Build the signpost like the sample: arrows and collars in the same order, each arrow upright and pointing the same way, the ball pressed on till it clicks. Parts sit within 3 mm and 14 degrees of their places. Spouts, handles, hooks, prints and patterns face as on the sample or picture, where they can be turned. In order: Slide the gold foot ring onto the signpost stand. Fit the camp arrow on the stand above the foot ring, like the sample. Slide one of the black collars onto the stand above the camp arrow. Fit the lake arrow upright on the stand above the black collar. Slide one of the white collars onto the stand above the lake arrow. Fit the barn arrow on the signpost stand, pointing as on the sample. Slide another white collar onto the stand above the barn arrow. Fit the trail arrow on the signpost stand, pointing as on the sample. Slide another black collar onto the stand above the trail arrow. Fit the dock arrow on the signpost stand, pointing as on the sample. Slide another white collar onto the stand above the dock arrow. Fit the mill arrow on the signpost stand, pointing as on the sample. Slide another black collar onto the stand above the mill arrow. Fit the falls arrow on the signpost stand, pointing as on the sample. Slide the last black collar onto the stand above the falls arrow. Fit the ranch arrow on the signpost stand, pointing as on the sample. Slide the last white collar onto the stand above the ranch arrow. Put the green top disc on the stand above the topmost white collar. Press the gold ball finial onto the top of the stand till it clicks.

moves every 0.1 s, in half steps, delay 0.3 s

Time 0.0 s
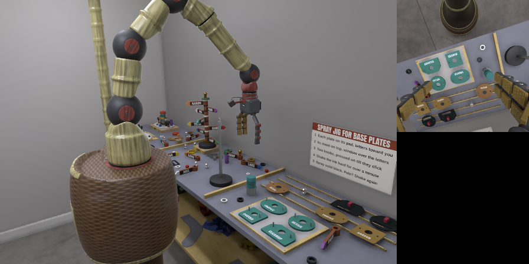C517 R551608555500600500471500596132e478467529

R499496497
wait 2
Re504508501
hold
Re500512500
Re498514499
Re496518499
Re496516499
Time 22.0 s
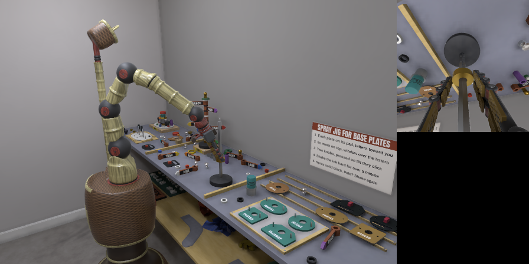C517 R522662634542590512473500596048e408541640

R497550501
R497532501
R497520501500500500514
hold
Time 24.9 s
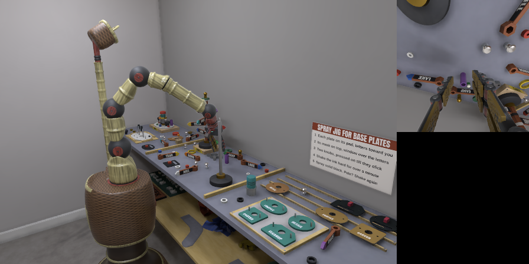C517 R526660681519591537411500545045e420546648

R563490547501462498500
R562490544501462498500
R562492542503462499500
R562498542503462499500
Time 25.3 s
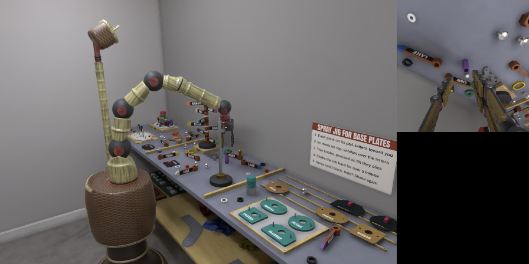C517 R541658694506591541401500514045e441555653

R562508542501462498500
R555532545501466498500
R546556546501470498500
R529566536501480498500
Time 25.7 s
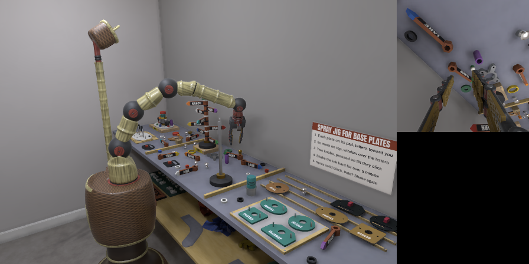C517 R555658704494591540401500486045e459568658

R511560524501490498500
R498542512
R496524505
R497510501
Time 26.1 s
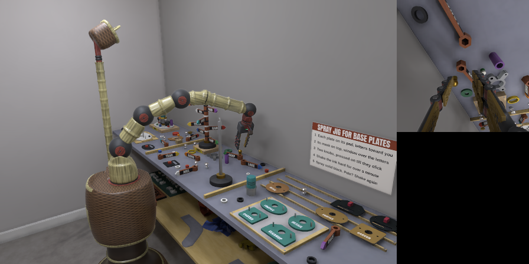C517 R562669711487591539405499470045e470580663

R498502499500500500500
R499498497
hold
hold
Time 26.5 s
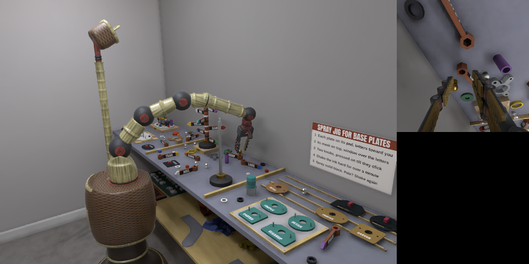C517 R562675713488591539405500470045e471583664

hold
R499496497
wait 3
R499496497500496500500
R497496497500490500500
R497496497502482501500
R496498499502476501500
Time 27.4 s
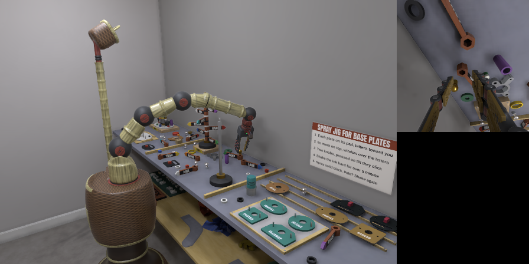C517 R562675713488591539405500469045e472584664

R499498497500472500500
R496496499500472500500
R496496499500476500500
R496496499501480498500
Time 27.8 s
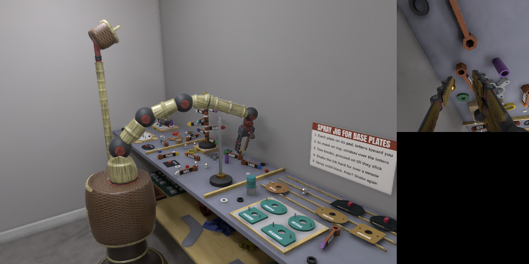C517 R562675712483591537409500459045e474586665

R497496497501486498500
R497496497500492500500
R498496499
hold
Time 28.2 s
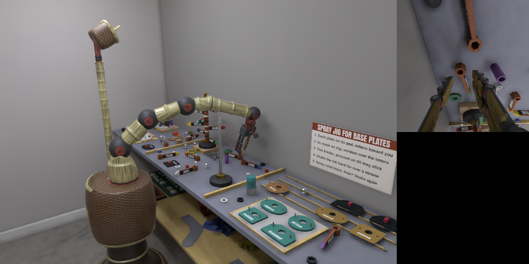C517 R562675712477591533419500442045e477591666

hold
hold
R496500499500506500500
R498504499500514500500
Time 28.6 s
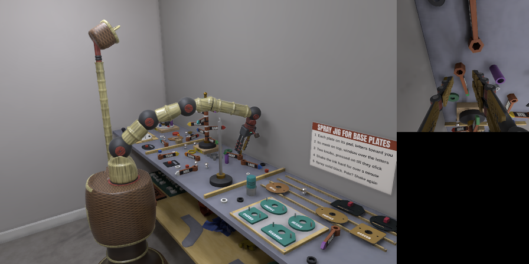C517 R562675712476591533420500440045e478592667

R497508501500522500500
R497512501500530500500
R497518503500532500500
R499522504501530498500
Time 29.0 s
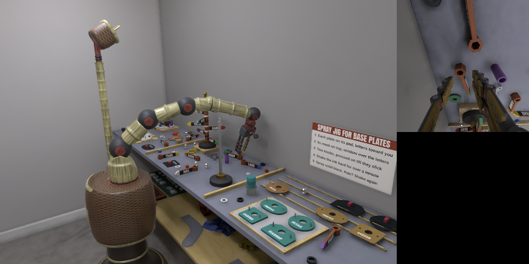C517 R562676713479591535415500447045e476590666

R498530506501522498500
R496536507500514500500
R496530505
R497518503
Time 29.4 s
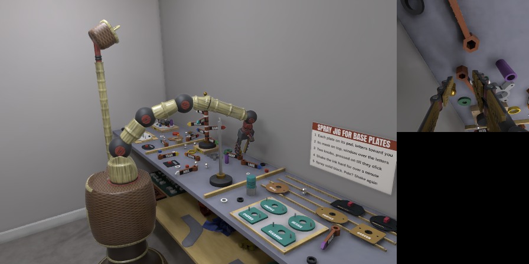C517 R562682714487591538406500466045e473587665

R496504501
R496498499
hold
R499496497501502498477
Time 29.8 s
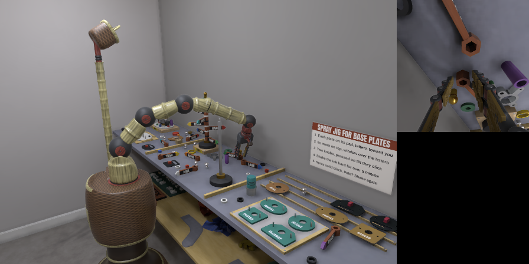C517 R562687715487591539405500469045e474588666

hold
hold
hold
hold
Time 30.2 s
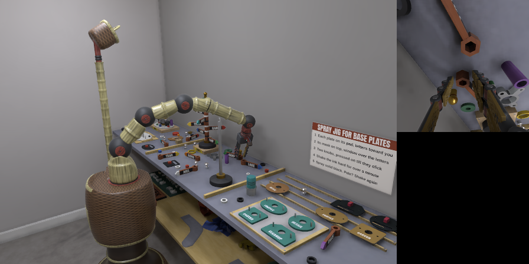C517 R562687715488591539405501470045e473588666

hold
hold
hold
hold
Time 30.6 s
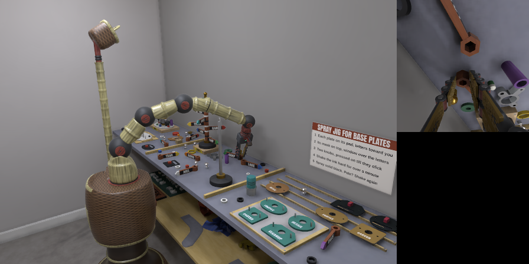C517 R562687715488591539405501470031e473588666

hold
R499480496
R501460490
R502426482500504500500
R500406475502510501500
R497398470502522501500
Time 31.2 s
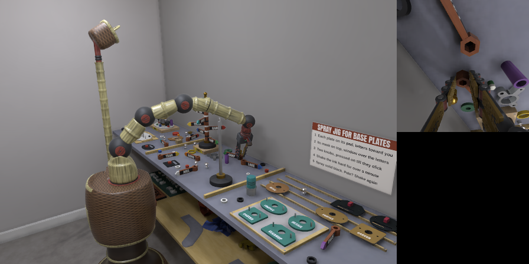C517 R562686715488591539405501470030e473587666

R494408467499530502500
R491426468499536502500
R490444472500538500500
R489458476500538500500
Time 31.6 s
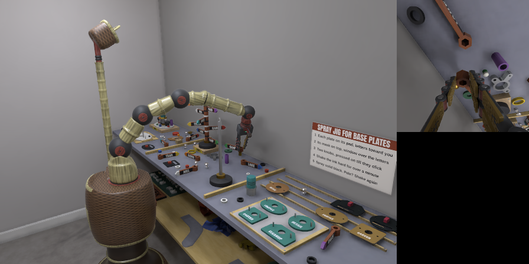C517 R562666710493591541402501481030e466575661

R487464475499538502500
R486470477499538502500
R486474477498538499500
R486478479498540499500
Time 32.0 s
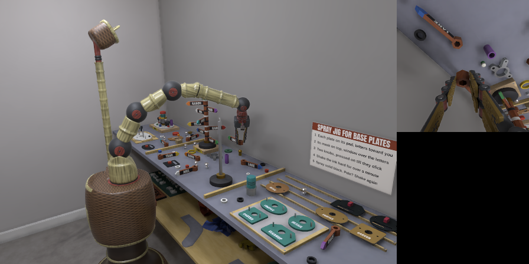C517 R560655704504591541400500508030e456565658

R486480479500540500500
R488480479500538500500
R486482479500538500500
R486482479500538500500
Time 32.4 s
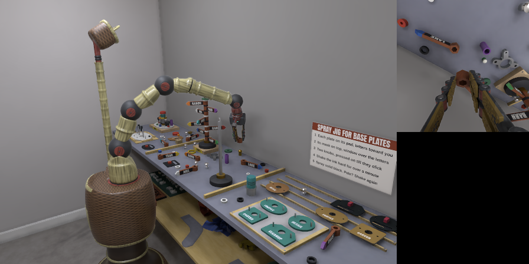C517 R558652700514591539406500533030e449559656

R486482479500538500500
R486480477500538500500
R484482476499540502500
R484480476500540500500
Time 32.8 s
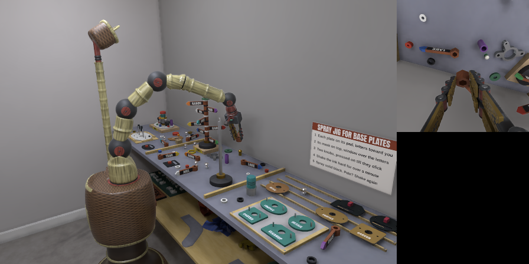C517 R555648695525591533421500561030e438552655

R486478477498538499500
R484478476498538499500
R487476475500540500500
R485476474499540502500
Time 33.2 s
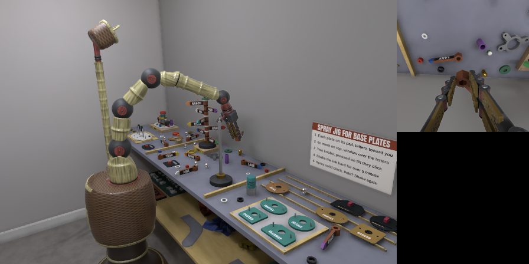C517 R552645691533591525439499580030e432549654

R486474472499538502500
R484474472500538500500
R484472472500540500500
R484472472500540500500
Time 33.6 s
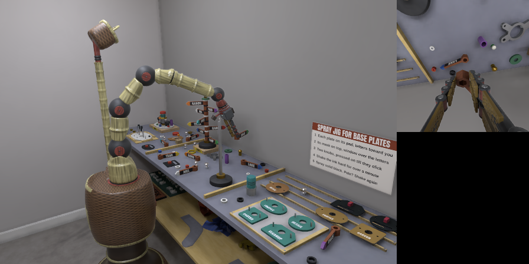C517 R549641686538591515464500593030e426545654

R484472472500540500500
R484470470500540500500
R483466467500540500500
R484462466500538500500
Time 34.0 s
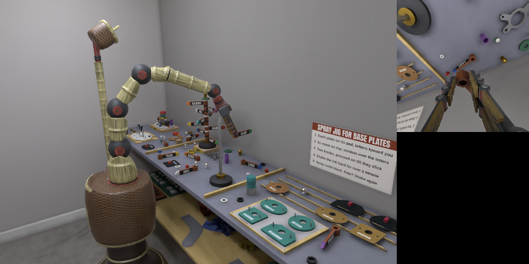C517 R546635680541591502496500600030e419543654

R484460466500538500500
R482458463499540502500
R482456463499540502500
R482450459500538500500
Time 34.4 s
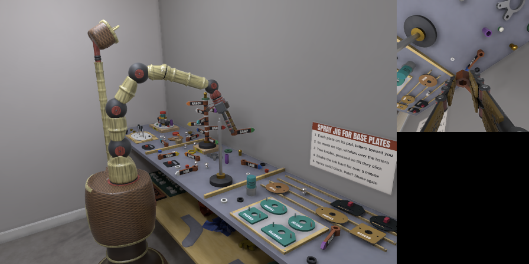C517 R543629674540591492521499598030e417541654

R481442454498538499500
R479430447498540499500
R480422443500540500500
R479420441499540502500
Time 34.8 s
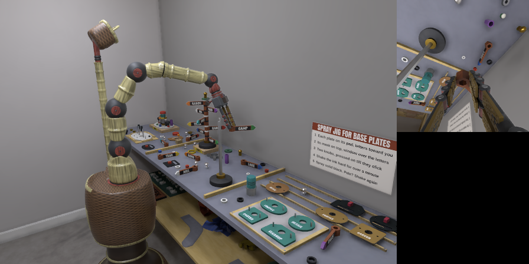C517 R539619665535591480551499586030e414540653

R479420441499540502500
R480432450500538500500
R482446459498538499500
R481460467497540501500
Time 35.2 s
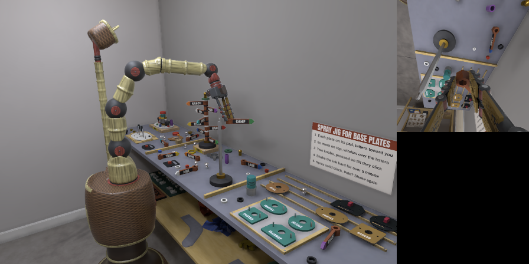C517 R535605655529592472571499570030e413538652

R484468472499540502500
R483474474500538500500
R481476475500538500500
R480476477500540500500
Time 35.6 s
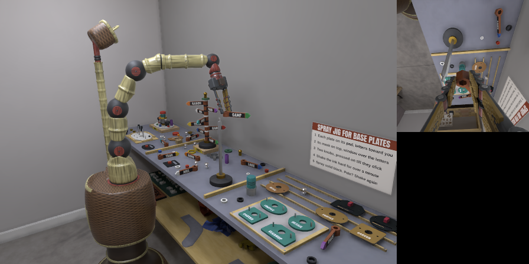C517 R531593646518591464590500544030e417538651

R481480479500540500500
R485484481497538501500
R484486483497536501500
R486488485500532500500
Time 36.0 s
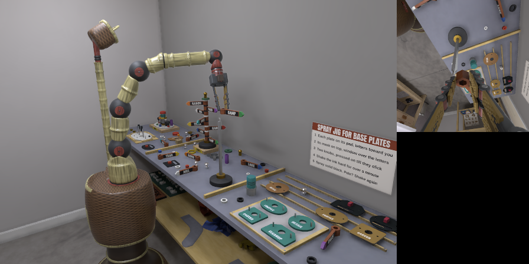C517 R527588641507592461599499516030e421539651

R485492487500526500500
R488500490500518500500
R493506496500510500500
R496506499500504500500
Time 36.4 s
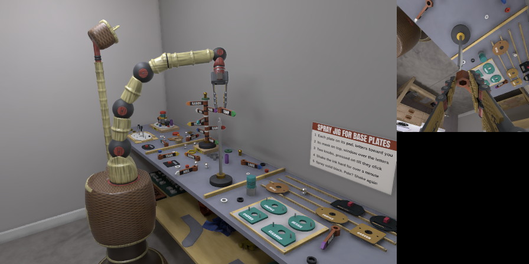C517 R525586638496592460600500491030e425541651

hold
hold
hold
R498512499
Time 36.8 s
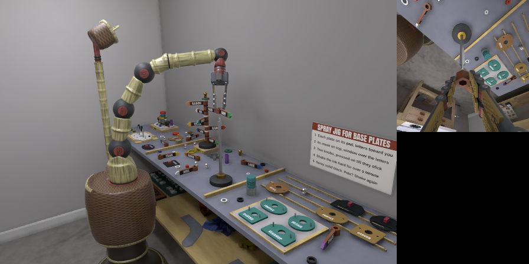C517 R524587637494591460599500484030e426541651

R498528499
R496536499500498500500
R496534499
R496530499
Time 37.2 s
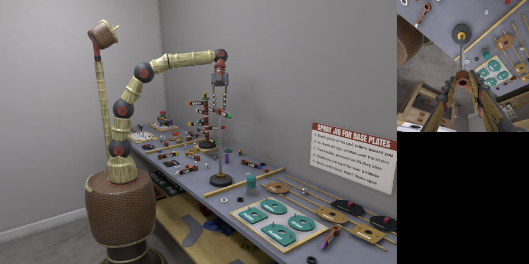C517 R524591637494591460599500484030e425541651

R496532499
R498534499
R498540499
R498558499
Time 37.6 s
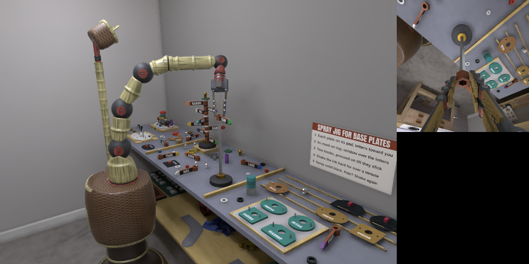C517 R523598637494591460599500485030e424541650

R498580499
R498592499
R498598499
R498598499
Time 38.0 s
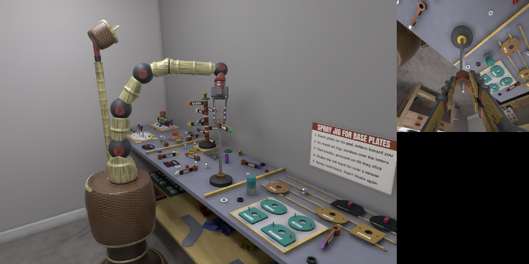C517 R523611637494591460599500485030e424542651

R496598499
R496598499
R498600499
R498598499
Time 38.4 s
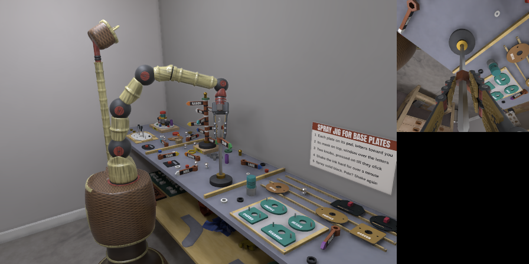C517 R524633637493591460599500485030e427545651

R498598499
R498596499
R496592499
R498576499
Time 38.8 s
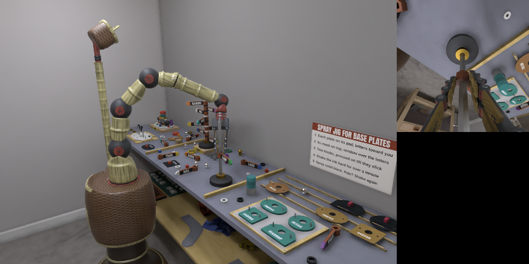C517 R524654637494591460599500485030e433550652

R498556499
R498536499
R496522499501500498513
hold
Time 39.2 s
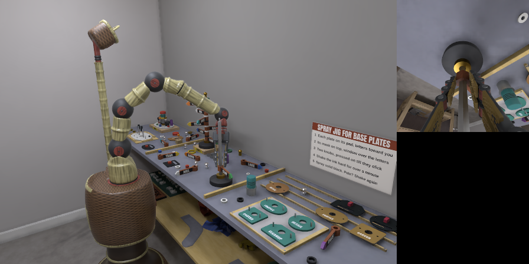C517 R524672637494591460599500485030e439555653

R498498499
hold
hold
hold
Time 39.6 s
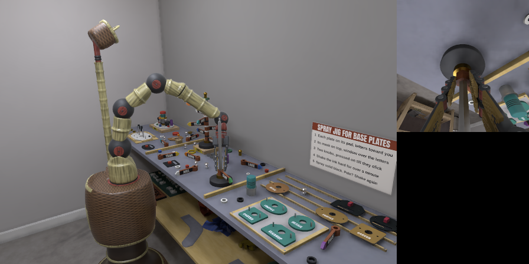C517 R524675637494591460599500485030e440556653

hold
hold
hold
R498498499
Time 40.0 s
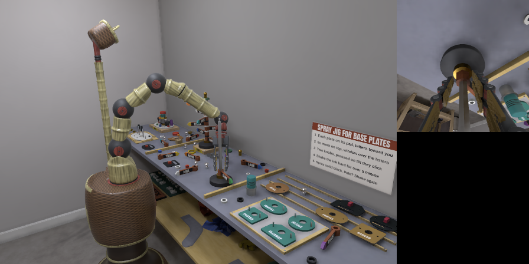C517 R524675637494592460599500485044e440556653

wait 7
R500486513
R499472529500498500500
R494452546500494500500
R481440553500488500500
R460448536500478500500
